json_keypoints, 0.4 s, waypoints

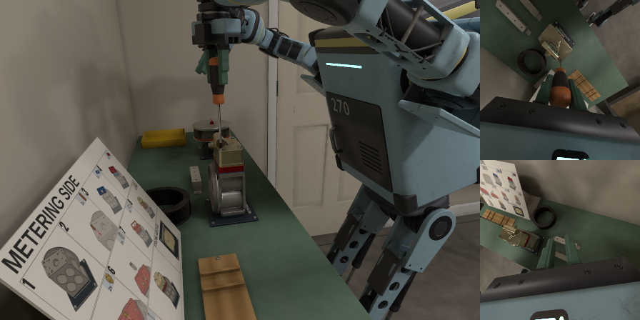R 466 -282 1213, 54 35 -76, 54 -84 0, 20. L 459 23 1211, 1 0 -100, -55 84 -1, 29. Base. Camera 556 735 1276, -19 -92 -35, -98 21 -3
{"right": {"points": [400.9, -323.5, 1304.3, 455.3, -265.1, 1212.6, 476.6, -298.4, 1212.5]}, "left": {"points": [458.5, 23.3, 1330.8, 446.0, 43.2, 1210.6, 472.8, 2.4, 1211.0]}, "base": [0.0, 0.0, 0.000]}

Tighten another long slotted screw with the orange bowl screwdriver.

{"right": {"points": [401.1, -323.4, 1304.3, 455.6, -265.1, 1212.6, 476.8, -298.4, 1212.5]}, "left": {"points": [459.9, 23.4, 1336.8, 453.9, 37.1, 1216.7, 466.3, 8.5, 1216.9]}, "base": [0.1, 0.0, 0.000]}
